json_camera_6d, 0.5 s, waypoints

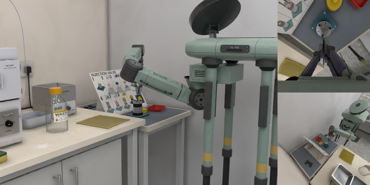R -2 -5 1965, 1 99 12, 99 -2 13, 3. Base. Camera 477, 0 -99 -16
{"arm": {"position": [-0.002, -0.005, 1.965], "rotation": [-0.137, -0.119, 0.983, 0.991, -0.024, 0.135], "gripper": 0.003}, "base": [0.000, 0.000, 0.000]}

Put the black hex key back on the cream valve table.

{"arm": {"position": [0.048, 0.015, 1.935], "rotation": [-0.880, -0.048, 0.473, 0.474, -0.143, 0.869], "gripper": 0.000}, "base": [0.000, 0.000, 0.000]}
